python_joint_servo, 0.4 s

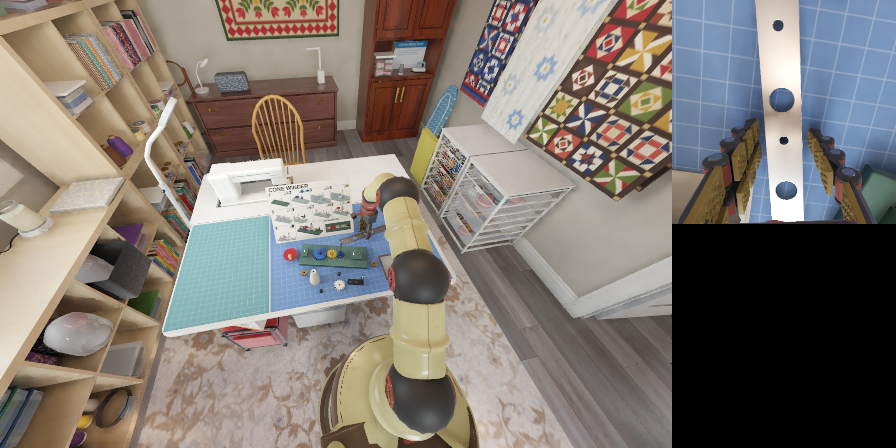R joints 15 51 27 60 0 42 69, 722 -189 24, 0 0 -100, -99 -10 0, 50. Torso joints 255. Camera 55 168 988, 61 -18 -77, -28 -96 0
arm.servo_j([0.268, 0.882, 0.471, 1.042, -0.001, 0.740, 1.203])
arm.gripper.move(0.050)
torso.move(0.255)

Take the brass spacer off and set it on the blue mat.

arm.servo_j([0.268, 0.868, 0.470, 1.051, -0.001, 0.747, 1.203])
